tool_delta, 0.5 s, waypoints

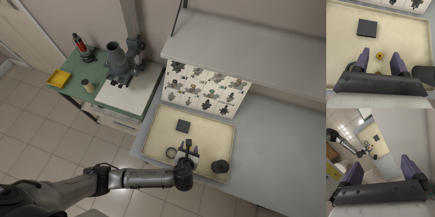R 144 106 308, -11 99 11, 61 -2 79, 94. L 121 733 122, 27 64 72, 94 0 -34, 54. Base. Head 24 66. Camera 817, 0 91 41, 100 0 0

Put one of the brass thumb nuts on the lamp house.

R500500500 L497504504500500500500 B500500500
